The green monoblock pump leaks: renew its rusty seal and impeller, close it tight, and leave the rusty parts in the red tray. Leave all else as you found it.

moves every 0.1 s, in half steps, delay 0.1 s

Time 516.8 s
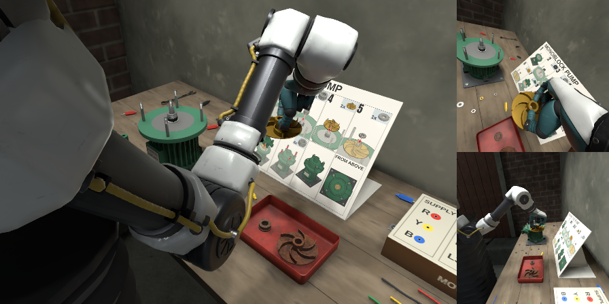C535 R524588404483598502507500600011t517529607i518564608m506545562r490543556l478542551e488576324

B512543561
B513547566
B513547567
Rt500511495 B512542562
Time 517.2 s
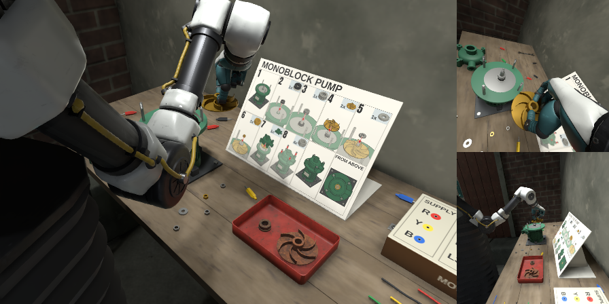C535 R489589436483599498489500599011t517529607i517564608m506545562r490543556l478542551e470576348

B510535552
B507524535
B504513519
hold
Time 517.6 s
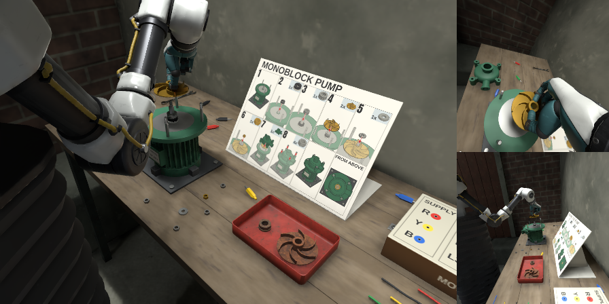C535 R461588452484599495476501597010t516529607i517564609m506545562r490543556l478542551e453577364

hold
hold
hold
hold
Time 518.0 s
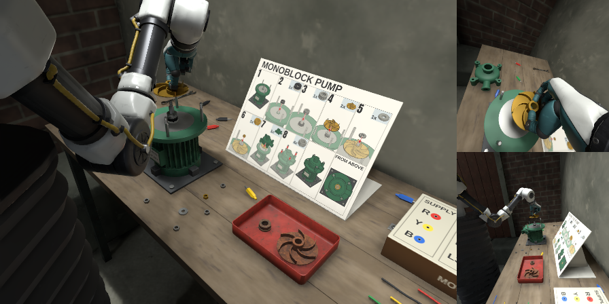C535 R462589452483598496475500597010t516529607i518563608m506545562r490543556l478542551e452576365

hold
hold
hold
R499504496
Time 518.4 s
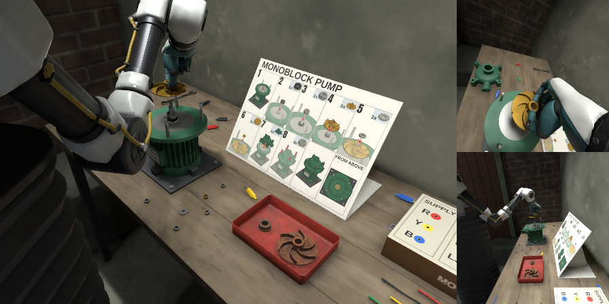C535 R461588452483599496475500597010t515529607i518563608m506545562r490543556l478542551e452576366

R498514493
R498518493
R497514495
R499506498
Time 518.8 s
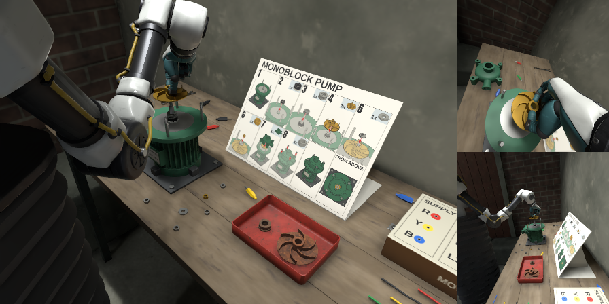C535 R461592452483598496475500597010t515529607i518563608m506545562r490543556l478542551e451577364

hold
R499496498
hold
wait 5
R496510499
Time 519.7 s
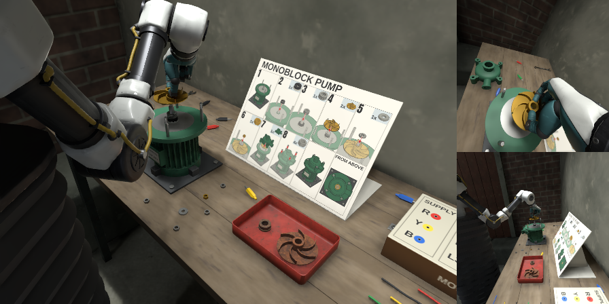C535 R461593451483599496475500597010t515529607i518563608m506545562r490543556l478542551e451578363

R496524499
R496530499
R498524500
R499514498
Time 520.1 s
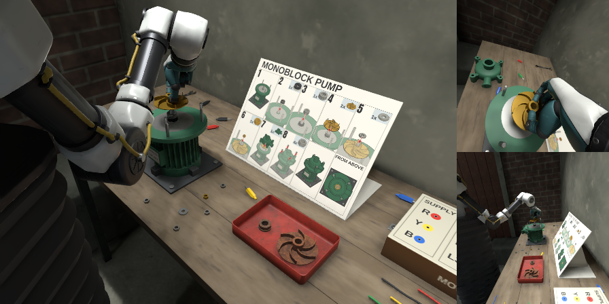C535 R461598452483598495475500597010t515529607i518563608m506545562r490543556l478542551e451579362

R499502498
hold
hold
R499510498
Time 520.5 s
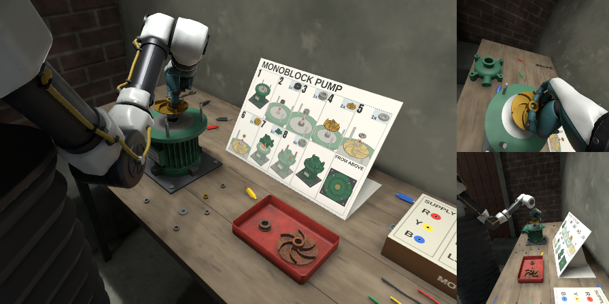C535 R461600452483598496475500597010t515529607i518563608m506545562r490543556l478542551e451579361

R499522498
R499524498
R499512498
R499504498t503511495
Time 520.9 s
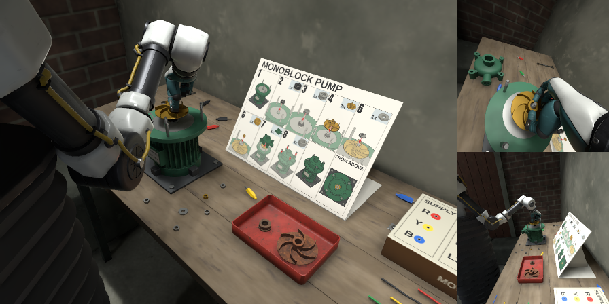C535 R461605452483598495475500597010t515529607i518563608m506545562r490543556l478542551e451580360

hold
hold
R498496500500500500500
hold
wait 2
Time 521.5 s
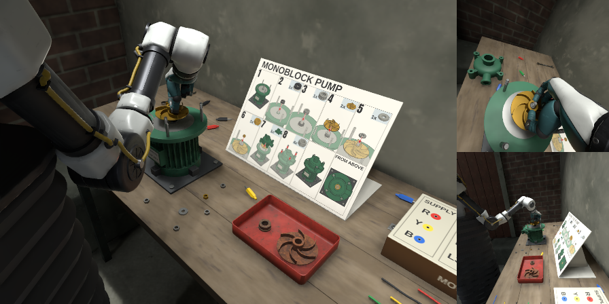C535 R461605452483599496475500597010t516529607i518563608m506545562r490543556l478542551e451580360

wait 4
Rt502508497i502491496
Rt500502499i500497499
Rt500499500i500501500
Rt499496500i499503500
Rt499494500i499506500m500500501
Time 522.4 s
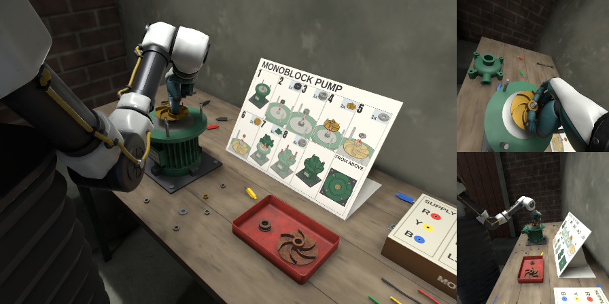C535 R461605452483599496475500597011t516528607i517564609m506545562r490543556l478542551e451580360

Rt500493501i499507499m500499505r500499502l500499501
Rt501498499i500504499m500499506r500498506l501498505
Rm500500506r500498504l500498504
R499492498t501502499i500499500m500500506r500499506l501498504
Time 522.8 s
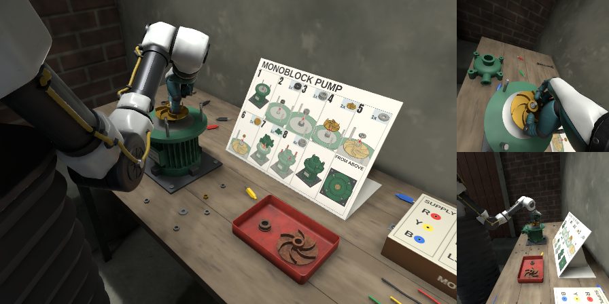C535 R461605452483599496475500597020t516522607i517571608m506544567r490541560l479540554e451580360

R497478497m500499505r500499505l500499505
R497462497t500499500i500501500m500499504
R500448492500502500500
R505448479500504500500r500500501
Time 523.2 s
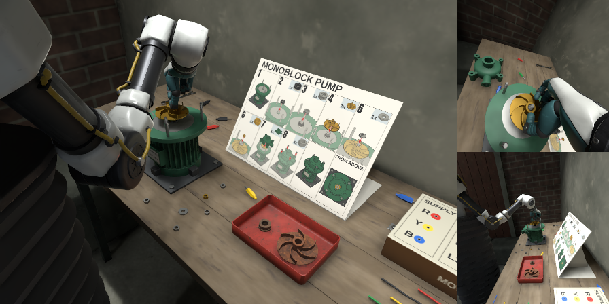C535 R461600451483599496476500597019t517523606i517571608m506543574r490540565l478539559e451580360

R517466447500510500500
R529492418498512500500
R531518407498508500500
R527538408
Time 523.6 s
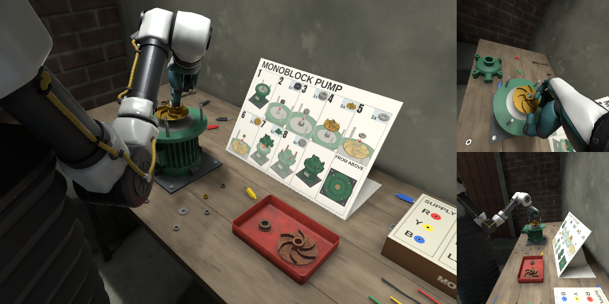C535 R466595439483599497482500598020t517522606i517571608m506543574r490540566l478539559e455583353

R519554414
R515564421500498502500
R512570429500496500500
R511578433500494500500
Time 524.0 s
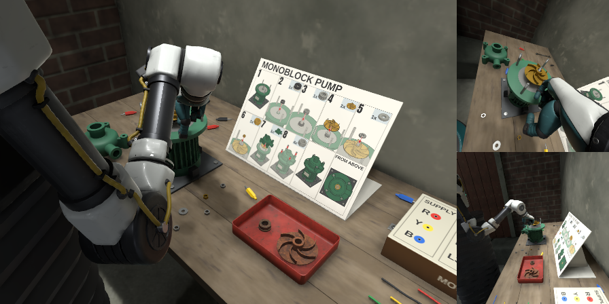C535 R471607421483598497482500598020t517522606i517571608m506543574r490540566l478539559e464587331

R507580440500494500500
R504586443500494500500
R502588451500494500500
R500586459500496500500
